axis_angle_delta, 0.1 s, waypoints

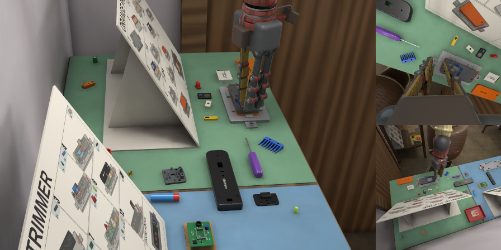R 384 -314 872, 0 -5 -100, 23 -97 5, 28. Base. Camera 839 571 1418, -29 -80 -53, -94 33 2

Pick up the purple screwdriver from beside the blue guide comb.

position: 1.6 4.7 0.0; rotation: -0.03 0.01 -1.00 39.8
base: 0.0 0.0 0.0
